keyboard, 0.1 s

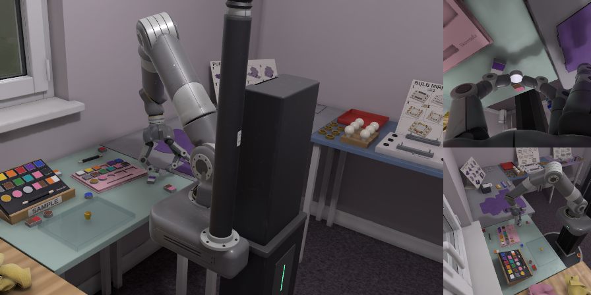R -165 716 1456, 17 95 -26, 95 -9 32, 20, tips 0 -24 158, 30 118 162, 0 19 160, -30 120 161. Base. Camera 756, 3 39 92, 100 -7 0

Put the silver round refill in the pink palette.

> a24 r2 s2 x3
